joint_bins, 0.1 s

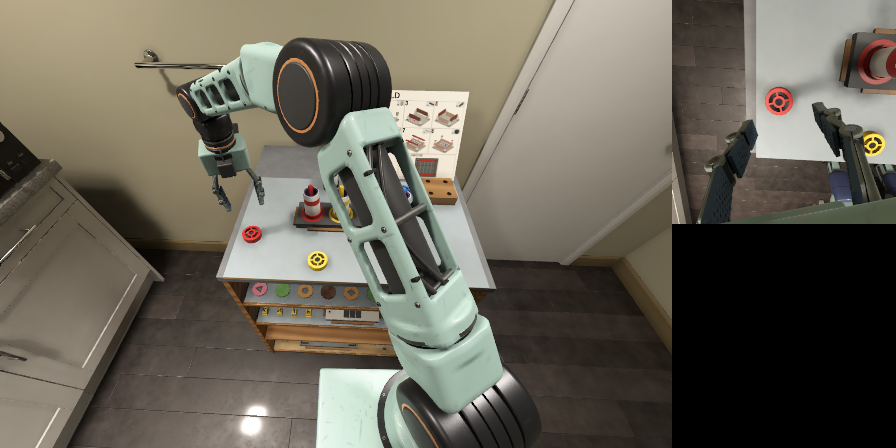R joints -29 45 19 71 -17 64 33, 504 393 164, 4 0 -100, 29 -96 1, 75. Torso joints 394. Base. Camera -4 137 685, 64 1 -77, 2 -100 0

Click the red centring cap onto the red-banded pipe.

127 133 128 129 127 124 126 138 128 128 128 128
